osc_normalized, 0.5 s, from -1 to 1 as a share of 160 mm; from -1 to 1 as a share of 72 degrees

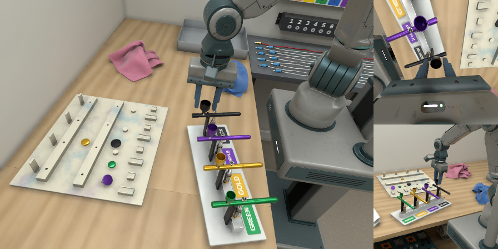R 417 153 940, 0 0 -100, 100 2 0, 36. Base. Camera 441 654 1341, 3 -72 -70, -99 -13 9

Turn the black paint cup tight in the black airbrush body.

[-0.001, -0.005, -0.001, -0.006, -0.003, 0.672, 0.35, 0.000, 0.000, 0.000]
